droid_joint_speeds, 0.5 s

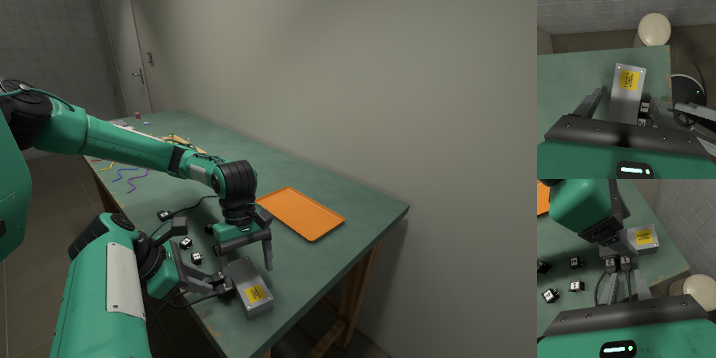R joints 80 8 -106 123 -149 85 98, 435 100 71, 59 26 -76, 41 -91 0, 28. L joints 47 40 -54 115 64 -88 -4, 530 126 65, 14 -31 -94, -91 -41 0, 86. Torso joints 663. Camera 540 -264 510, 6 88 -48, 100 -6 2

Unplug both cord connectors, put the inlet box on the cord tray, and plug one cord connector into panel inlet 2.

[-0.08, -0.01, -0.07, -0.08, -0.13, -0.04, 0.02, 0.74, -0.05, -0.07, -0.07, -0.10, -0.09, 0.09, -0.06, 0.22, 0.000]
